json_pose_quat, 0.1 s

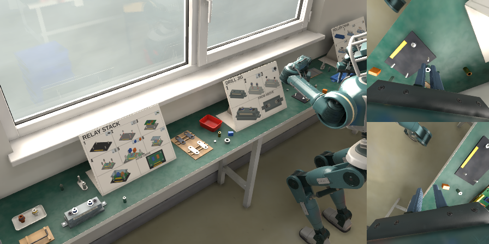R 301 -319 130, 1 0 -100, 72 69 1, 28. L 474 -120 75, 10 -12 -99, 80 59 1, 12. Base. Camera -551 1588 1229, 63 -48 -61, -61 -79 0
{"right": {"position": [0.301, -0.319, 0.130], "rotation": [0.003, 0.391, 0.920, 0.002], "gripper": 0.028}, "left": {"position": [0.474, -0.120, 0.075], "rotation": [0.073, 0.450, 0.890, -0.032], "gripper": 0.012}, "base": [0.000, 0.000, 0.000]}

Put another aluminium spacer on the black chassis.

{"left": {"position": [0.478, -0.127, 0.062], "rotation": [0.072, 0.466, 0.881, -0.034], "gripper": 0.007}}
